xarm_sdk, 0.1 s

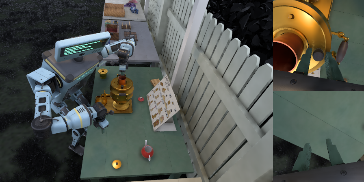R 469 -202 152, 0 0 -100, 97 -22 0, 34. L 347 243 289, 0 0 -100, -53 85 0, 30. Base. Camera 942 -732 1155, -31 68 -67, 87 49 9
right.set_servo_cartesian([469.4, -202.1, 151.7, 180.0, 0.2, 77.1])
right.set_gripper_position(263)
left.set_servo_cartesian([346.6, 243.2, 288.5, -179.9, 0.0, -147.8])
left.set_gripper_position(231)
base.move(0.0, 0.0, 0.0)

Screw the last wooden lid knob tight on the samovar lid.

right.set_servo_cartesian([469.4, -202.3, 152.2, 179.9, 0.2, 77.0])
left.set_servo_cartesian([346.2, 242.0, 288.6, -179.9, 0.0, -134.2])
base.move(0.0, 0.1, 0.0)
